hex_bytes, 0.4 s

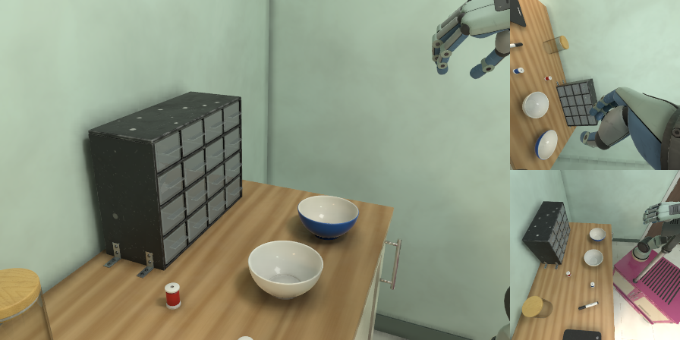R 273 96 584, -8 81 58, -98 -18 12, 30, tips 13 18 104, 18 60 106, 3 61 105, -10 61 102, -23 63 92. Camera 569, 0 39 92, 100 0 0

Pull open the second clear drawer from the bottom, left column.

6DC9649956CF68C4CFA12800800800800800800800800800800800800800800800
